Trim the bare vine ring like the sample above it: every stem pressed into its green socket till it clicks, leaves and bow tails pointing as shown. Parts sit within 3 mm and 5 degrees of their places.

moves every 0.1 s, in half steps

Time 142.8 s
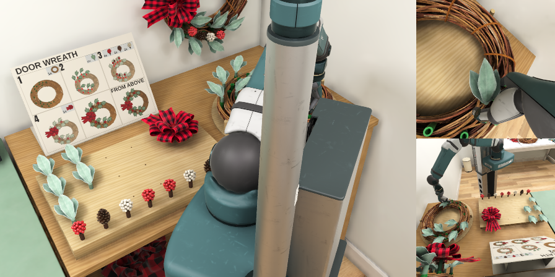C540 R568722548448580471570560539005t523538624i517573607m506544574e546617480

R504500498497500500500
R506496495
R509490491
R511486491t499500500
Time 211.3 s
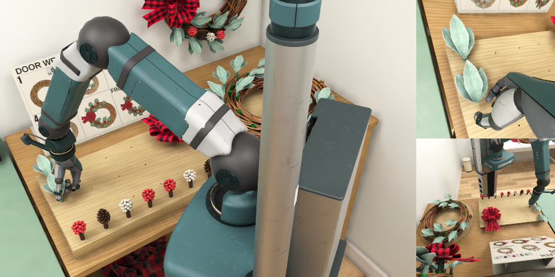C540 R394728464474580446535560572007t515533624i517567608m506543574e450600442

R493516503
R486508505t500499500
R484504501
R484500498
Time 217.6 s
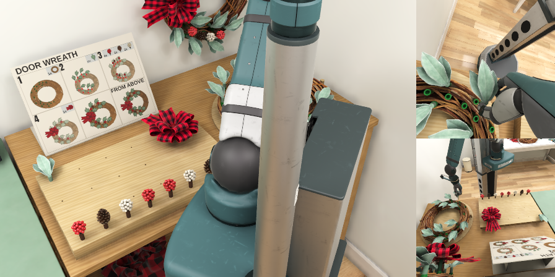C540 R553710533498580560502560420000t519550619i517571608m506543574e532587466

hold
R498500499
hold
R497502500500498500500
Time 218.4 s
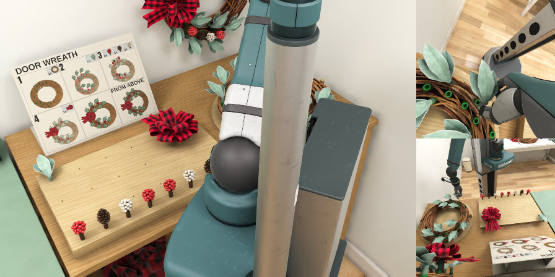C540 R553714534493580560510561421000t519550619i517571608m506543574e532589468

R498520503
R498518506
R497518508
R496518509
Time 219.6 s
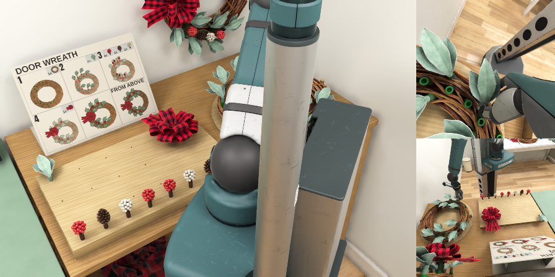C540 R552722536492580560511560421000t520549620i517571608m506543574e533595473

Rt501486505
Rt504485505
Rt510494502i500499500
Rt513502499i500499500
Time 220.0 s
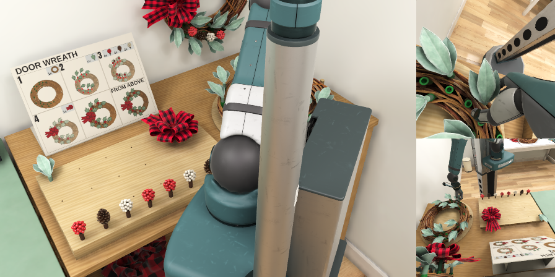C540 R552722536492580560511560421008t525534625i517571608m506543574e533595473

Rt510505497i500499500
Ri500499500
Rt502502499i500499500
Ri500499500
Ri500499500
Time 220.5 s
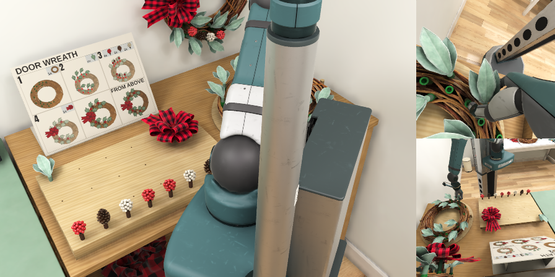C540 R552722536492580560511560421003t535540623i517571608m506543574e533595473

Ri500499500
Ri500499500
Ri500499500
R501500498i500499500
R499500494i500499500
R494496495i500500499
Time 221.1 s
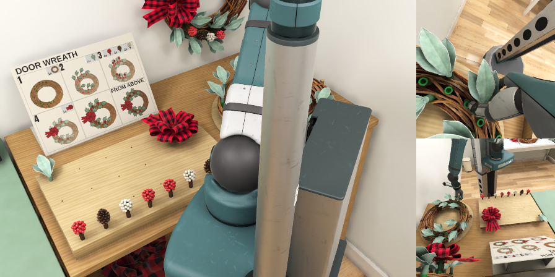C540 R552722536492580560511560421002t535540623i517570608m506543574e533595472

R488490496t497501500i500501500
R489488492t495501501
R491488489500502500500t494501501
R495490489500508500500
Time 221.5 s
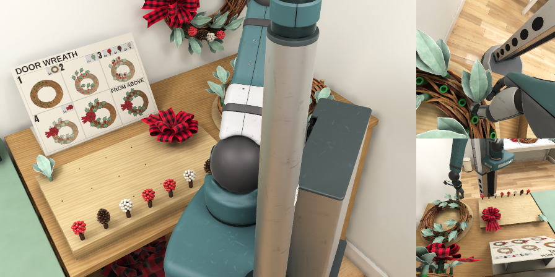C540 R549720534493580560510561421001t531541623i517571608m506543574e531592471

R498494489499512502500t497501500
R500498490500514500500
R501498491500514500500
hold
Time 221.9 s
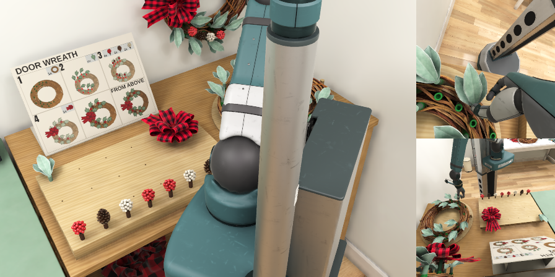C540 R549719532499580560502560420001t528542623i517571608m506543574e531591470

R500500497
hold
hold
R499496502
R495494504
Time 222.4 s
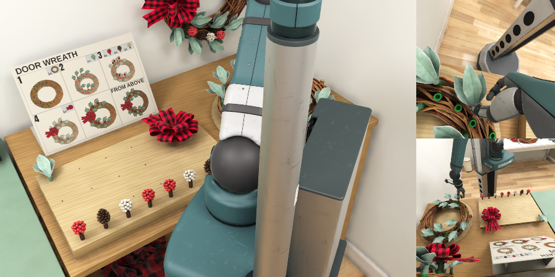C540 R549718532499580560502560420000t528542623i517571608m506543574e531591470

hold
hold
R500498500
hold
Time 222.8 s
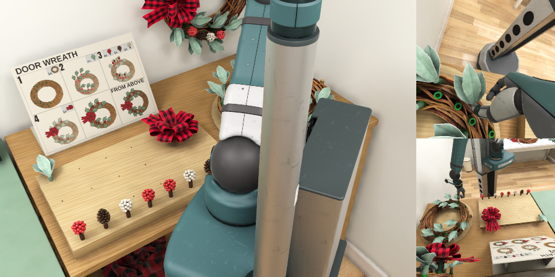C540 R549718532499580560502560420000t528542623i517571608m506543574e530590470

hold
hold
Rt500506498
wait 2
Rt500502499
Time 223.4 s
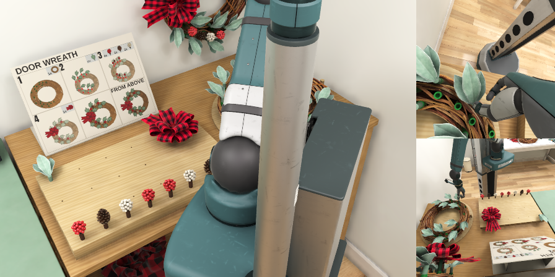C540 R549718532499580560502560420000t528547621i517571608m506543574e530590469

hold
R501500498500502500500
hold
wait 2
R503502502
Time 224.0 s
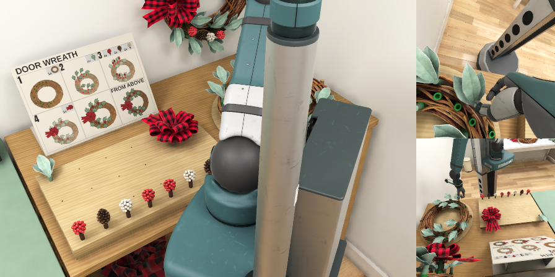C540 R549718532499580560501560420000t528548621i517571608m506543574e530590469

R508504503500498500500
R506506502
R502506501
R499510502
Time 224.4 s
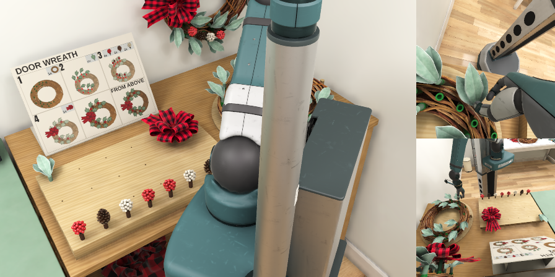C540 R550719533499580560502560420000t528547621i517571608m506543574e531591470

R500516500t500500499
R500520500t500497500
R500524500t500496500
R502528501497500500500t501499499
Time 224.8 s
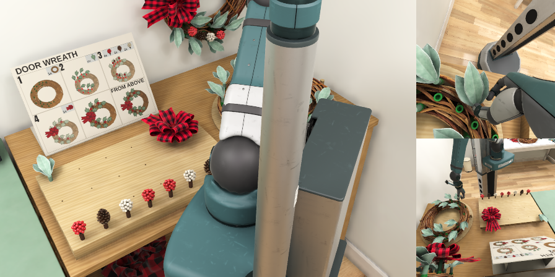C540 R550721532499579561502561421000t527542621i517571608m506543574e531593471

R500530503t501504498
R501528506t502511496
R501526506
hold
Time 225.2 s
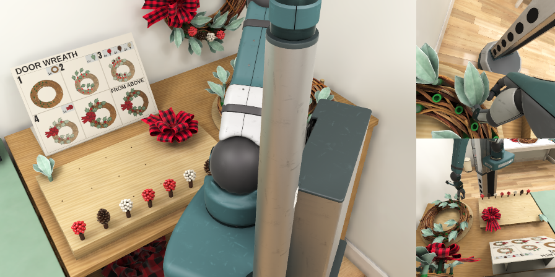C540 R550722532499579561502561421002t527540620i517571608m506543574e531593472

Rt502512497
R502522504t497490503i501496500
R502506504t489471503i501496498m500500499
R501488506m500500498
R495472506t491479500i500497499
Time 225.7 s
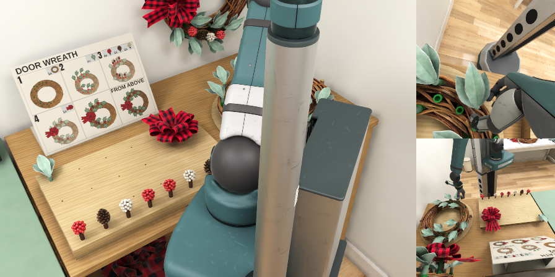C540 R550721533499580560501560420021t519519624i518567606m506543573e531593471

R491462496t497494498m500500498
R491460496t498493497i499500502m500500502
R494462498t500501491i500501501
R497460500t501507485
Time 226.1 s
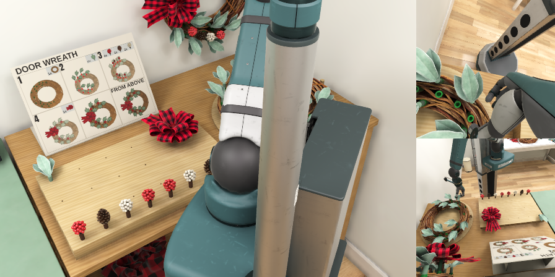C540 R548713532499580560501560420030t516510620i517567608m506543574e529587467

R496458499t501510487
R492462497500496500500t500508492
R485468497500492500500t500507497
R475480494500488500500t500503499
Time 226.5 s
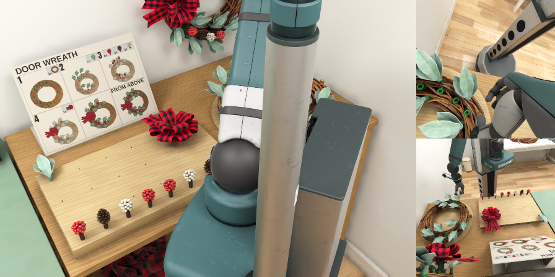C540 R546704532497580560504560420018t516522607i518567608m506543575e527582463

R465490490500484500500t501504499
R461496489500482500500t500502499i500498499
R459498488500480500500t501509497i502490496m500500497
R451500486500476500500t500502500i500500501m499500500
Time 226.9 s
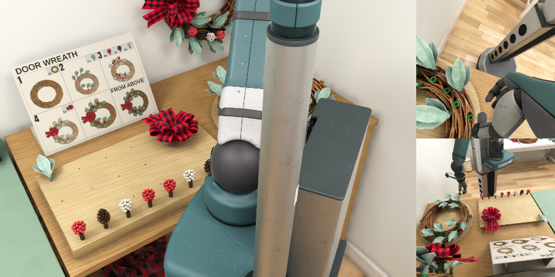C540 R538703529489580559514560421012t517527605i518564606m506543574e524580460

R440500481500470500500t500500501i499503501
R420500477500462500500m500500501
R401500473500452500500
R390500472500448500500
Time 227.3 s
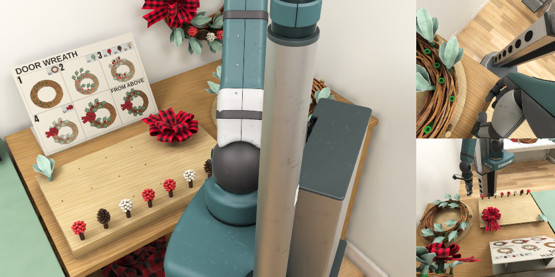C540 R523703525475580555533560427013t517527606i517567607m506543574e516577457

R385500468498446499500
R385500468498444499500
R383502470500444500500
R382500472500444500500
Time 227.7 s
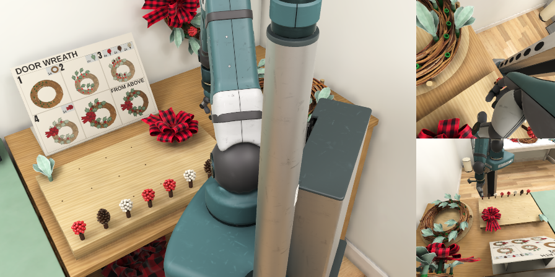C540 R493703517453580538562560450013t517527606i517567607m506543574e506575454

R382500472500444500500
R382500472500444500500
R381500470500444500500
R381500470500444500500
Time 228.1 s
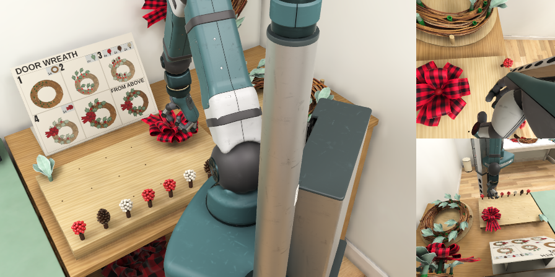C540 R467703510442580515577560480013t517527606i517567607m506543574e495575452

R381500473500446500500
R380500472500444500500
R380500472500444500500
R380500472500446500500
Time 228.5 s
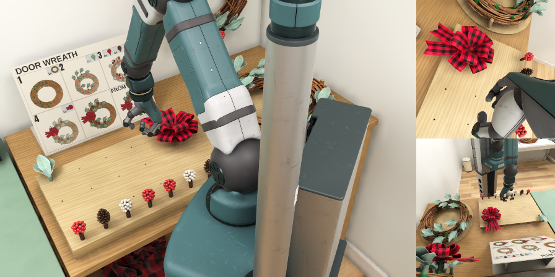C540 R444703503441580492580560509013t517527606i517567607m506543574e483579451

R377500472502446501500
R376500474502444501500
R377500472500444500500
R375500471500444500500
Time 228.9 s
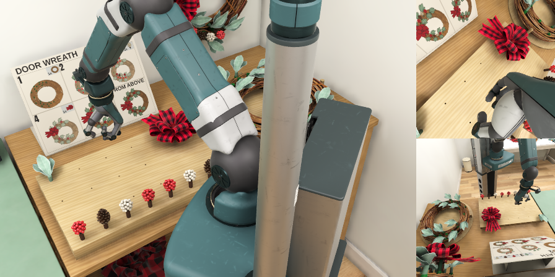C540 R414703495451580466567560544013t517527606i517567607m506543574e469586450

R375500471502446501500
R383504474502450501500
R393514477502454501500
R417538482502462501500
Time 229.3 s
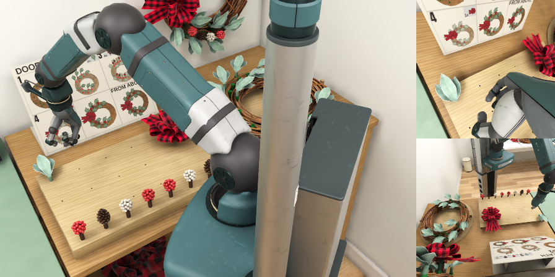C540 R389705488467580449545560566013t517527606i517567607m506543574e456598449

R441560487502474501500
R469560495502488501500
R490548500
R499526502502500501500
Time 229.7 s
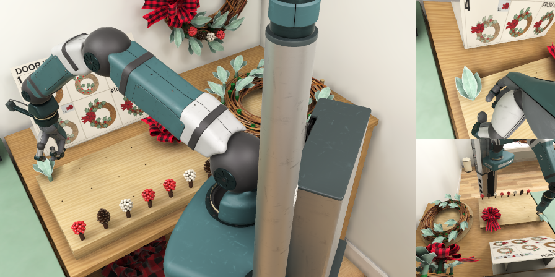C540 R381716486474580446536560571013t517527606i517567607m506543574e449609450

hold
hold
hold
Rt501514504
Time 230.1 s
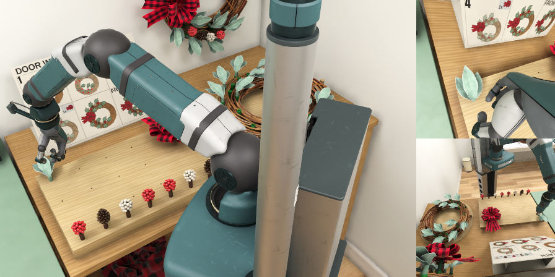C540 R381717486474580446535560572013t517527606i517567607m506543574e449610450

Rt501515504
Rt501514503
Rt500507503
Rt500502504
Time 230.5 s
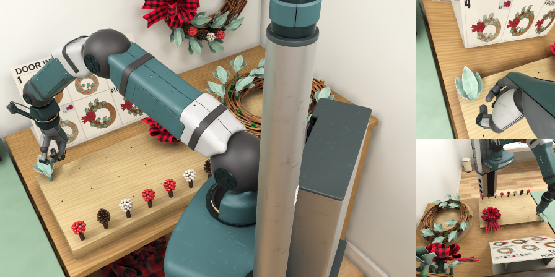C540 R381717486473580446536560572000t518542612i517567607m506543574e449610450

Rt499500504
Rt499498504
Rt499498504
Rt499497504
Rt500497504
Rt500497503
Rt500498503
R500504500t499498502
R500524497t499498502
R500544497t499498502
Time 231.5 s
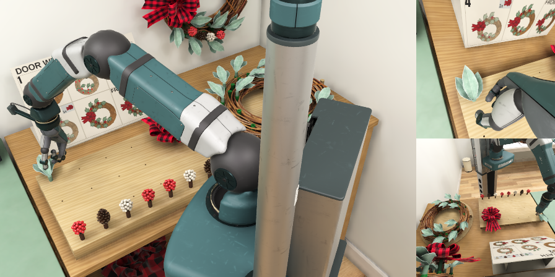C540 R381720486473580446536560572005t516536622i517567607m506543574e448611450

R500550497t500498501
R501546498t500498501
R497534500t500498501
R489518502
